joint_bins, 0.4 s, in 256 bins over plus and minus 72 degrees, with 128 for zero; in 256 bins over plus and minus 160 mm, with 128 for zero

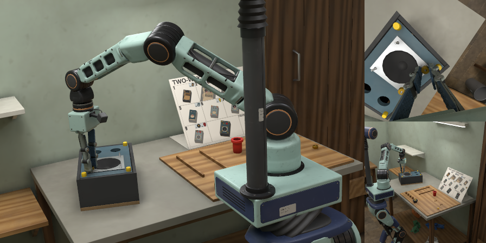R joints -60 49 -29 72 24 65 166, 470 419 140, 0 0 -100, -68 73 0, 21. Torso joints 355. Base. Camera -1165 812 796, 87 -39 -31, -43 -90 -7

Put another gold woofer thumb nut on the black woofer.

128 128 128 128 128 128 128 66 128 128 128 128
